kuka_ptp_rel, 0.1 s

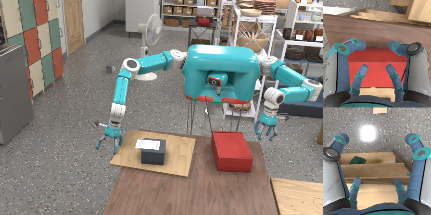R joints 73 68 -97 61 95 -66 -120, 514 -575 26, -2 -23 -97, -64 75 -16, 115, tips 0 -66 123, 66 0 123, 0 62 124, -58 0 125. L joints 75 48 -60 92 -94 94 106, 499 194 149, 0 -3 -100, 66 75 -3, 55, tips 0 34 123, 34 0 123, 0 -34 123, -34 0 123. Torso joints 411. Base. Camera 1861 -228 940, -89 -6 -45, -8 100 4

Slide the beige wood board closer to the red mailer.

R: PTP_REL {A1 0.39, A2 -0.24, A3 0.04, A4 1.37, A5 -0.59, A6 -0.32, A7 1.75}
R: GRIP(118.4)
R: SET_ring({ring_x -1.2, ring_y 0.0, ring_z -0.8})
L: PTP_REL {A1 0.02, A2 -0.04, A3 -0.01, A4 -0.05, A5 0.00, A6 0.01, A7 -0.01}
L: GRIP(55.3)
